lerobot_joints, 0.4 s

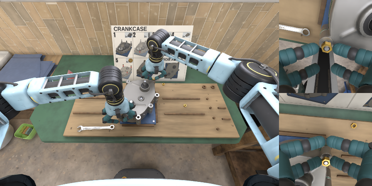R joints 77 16 -84 67 -106 84 -45, 572 -67 105, 9 1 -100, 9 -100 0, 0, tips 19 -8 109, 19 9 109, -19 14 109, -19 -13 109. L joints 68 37 -83 121 -104 93 5, 343 79 104, -9 -2 -100, 22 -97 0, 17, tips 19 17 109, 19 -17 109, -19 -17 109, -19 16 109. Torso joints 786. Base. Head 0 55. Camera 126 1 605, 57 0 -82, 0 -100 0
{"right_j1.pos": 76.9, "right_j2.pos": 16.1, "right_j3.pos": -83.6, "right_j4.pos": 66.7, "right_j5.pos": -106.3, "right_j6.pos": 83.7, "right_j7.pos": -44.9, "right_grip.pos": 0, "right_thumb_x.pos": 18.5, "right_thumb_y.pos": -7.5, "right_thumb_z.pos": 109.2, "right_index_x.pos": 18.6, "right_index_y.pos": 8.8, "right_index_z.pos": 109.3, "right_middle_x.pos": -18.6, "right_middle_y.pos": 14.3, "right_middle_z.pos": 109.4, "right_ring_x.pos": -18.6, "right_ring_y.pos": -13.4, "right_ring_z.pos": 109.3, "left_j1.pos": 67.9, "left_j2.pos": 37.2, "left_j3.pos": -83.4, "left_j4.pos": 120.6, "left_j5.pos": -103.7, "left_j6.pos": 92.5, "left_j7.pos": 5.0, "left_grip.pos": 15, "left_thumb_x.pos": 18.6, "left_thumb_y.pos": 17.0, "left_thumb_z.pos": 108.6, "left_index_x.pos": 18.6, "left_index_y.pos": -16.5, "left_index_z.pos": 108.9, "left_middle_x.pos": -18.6, "left_middle_y.pos": -16.5, "left_middle_z.pos": 108.8, "left_ring_x.pos": -18.6, "left_ring_y.pos": 16.4, "left_ring_z.pos": 109.0, "t1.pos": 785.7, "forward.pos": 0.0, "left.pos": 0.0, "turn_left.pos": 0.0, "pan.pos": 0.0, "tilt.pos": 55.1}

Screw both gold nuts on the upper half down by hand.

{"right_j1.pos": 75.9, "right_j2.pos": 16.4, "right_j3.pos": -82.0, "right_j4.pos": 67.3, "right_j5.pos": -109.0, "right_j6.pos": 88.2, "right_j7.pos": 0.9, "right_grip.pos": 0, "right_thumb_x.pos": 18.5, "right_thumb_y.pos": -5.4, "right_thumb_z.pos": 108.4, "right_index_x.pos": 18.6, "right_index_y.pos": 5.8, "right_index_z.pos": 107.5, "right_middle_x.pos": -18.6, "right_middle_y.pos": 10.4, "right_middle_z.pos": 107.4, "right_ring_x.pos": -18.6, "right_ring_y.pos": -9.7, "right_ring_z.pos": 107.2, "left_j1.pos": 68.0, "left_j2.pos": 37.2, "left_j3.pos": -83.4, "left_j4.pos": 120.7, "left_j5.pos": -103.7, "left_j6.pos": 92.5, "left_j7.pos": 4.9, "left_grip.pos": 15, "left_thumb_x.pos": 18.6, "left_thumb_y.pos": 17.0, "left_thumb_z.pos": 108.6, "left_index_x.pos": 18.6, "left_index_y.pos": -16.8, "left_index_z.pos": 109.6, "left_middle_x.pos": -18.6, "left_middle_y.pos": -16.7, "left_middle_z.pos": 108.9, "left_ring_x.pos": -18.6, "left_ring_y.pos": 16.0, "left_ring_z.pos": 108.6, "t1.pos": 785.7, "forward.pos": 0.0, "left.pos": -0.2, "turn_left.pos": 0.0, "pan.pos": 0.1, "tilt.pos": 55.1}
